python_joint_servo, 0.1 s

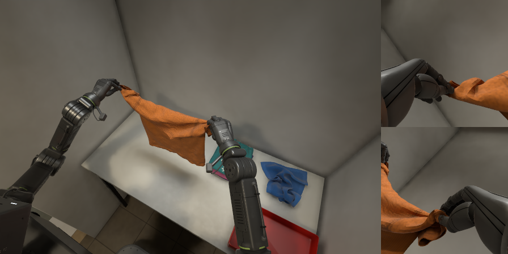R joints 73 57 -54 96 107 -26 -22, 626 -175 510, 54 55 -63, 45 45 77, 0, tips 12 38 102, 18 49 105, 3 50 107, -11 43 102, -23 45 92. L joints 46 36 -16 116 14 -64 31, 629 252 510, 79 1 -61, -61 -1 -79, 0, tips 11 -43 103, 20 -36 103, 3 -46 107, -10 -38 102, -23 -40 92. Torso joints 821. Base. Camera 202 -333 1069, 54 31 -78, 48 -88 -1
right.servo_j([1.278, 0.998, -0.948, 1.680, 1.867, -0.462, -0.392])
right.gripper.move(0.000)
right.move_thumb(0.012, 0.038, 0.102)
right.move_index(0.018, 0.049, 0.105)
right.move_middle(0.003, 0.050, 0.107)
right.move_ring(-0.011, 0.043, 0.102)
right.move_little(-0.023, 0.045, 0.092)
left.servo_j([0.807, 0.635, -0.284, 2.028, 0.238, -1.118, 0.548])
left.gripper.move(0.000)
left.move_thumb(0.011, -0.043, 0.103)
left.move_index(0.020, -0.036, 0.103)
left.move_middle(0.003, -0.046, 0.107)
left.move_ring(-0.010, -0.038, 0.102)
left.move_little(-0.023, -0.040, 0.092)
torso.move(0.821)
base.move(0.000, 0.000, 0.000)

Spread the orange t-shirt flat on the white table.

right.servo_j([1.386, 0.975, -1.023, 1.656, 1.664, -0.391, -0.158])
right.move_thumb(0.015, 0.052, 0.095)
right.move_index(0.017, 0.037, 0.101)
right.move_middle(0.003, 0.042, 0.102)
left.servo_j([0.901, 0.620, -0.308, 1.940, 0.257, -1.056, 0.524])
left.move_thumb(0.015, -0.061, 0.094)
left.move_index(0.017, -0.030, 0.100)
left.move_middle(0.004, -0.036, 0.102)
left.move_ring(-0.010, -0.039, 0.102)
